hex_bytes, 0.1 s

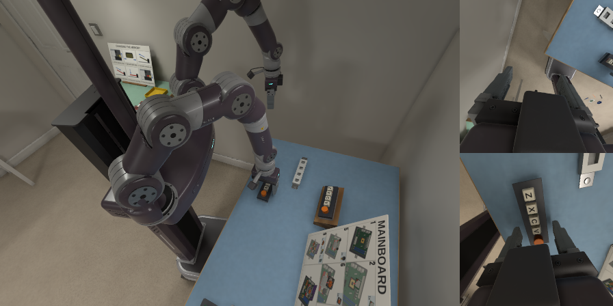R 44 766 480, 1 100 0, 90 -1 -43, 65. L 110 598 840, 0 100 0, -19 0 -98, 94. Base. Camera 805, -10 74 66, 99 13 0

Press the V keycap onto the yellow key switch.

8058047AD8008008004FD800800800800800800000800800800
